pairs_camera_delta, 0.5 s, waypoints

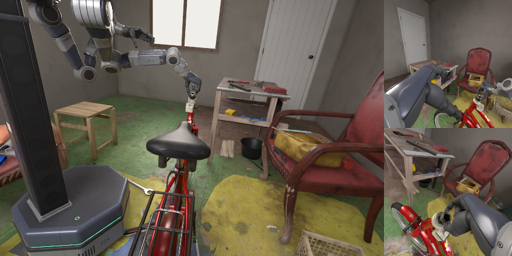R 3 -195 1054, -7 78 63, 97 -10 24, 12, tips 7 28 124, 20 67 125, 6 44 69, -10 41 62, -22 40 56. L -272 -492 1081, 63 77 -6, -72 55 -43, 96, tips 15 12 123, 21 -106 124, 4 -106 125, -13 -107 122, -28 -104 102. Camera 989, 8 -92 -39

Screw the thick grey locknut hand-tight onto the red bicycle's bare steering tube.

R: position x=+1 y=+0 z=-1 rotation rx=-0.1 ry=+0.2 rz=+0.2 grip=+9 thumb thumb_x=+7 thumb_y=-6 thumb_z=+0 index index_x=-3 index_y=+6 index_z=+0 middle middle_x=+0 middle_y=+0 middle_z=+0 ring ring_x=+0 ring_y=+0 ring_z=-1 little little_x=+0 little_y=+0 little_z=+0 | L: position x=+0 y=+0 z=-1 rotation rx=+0.1 ry=+0.0 rz=+0.0
